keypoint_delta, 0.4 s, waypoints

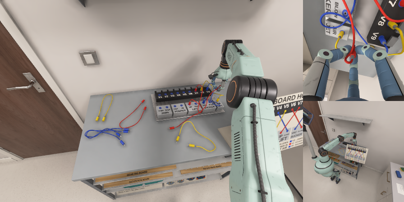R 415 541 608, 10 99 -5, 11 4 99, 6, tips 0 -11 147, 9 7 147, -9 6 147. Base. Camera 1523, 0 73 68, 100 0 0

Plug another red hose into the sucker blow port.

R470482461501500495504499517t500522487i473483479m526484479 B500500500
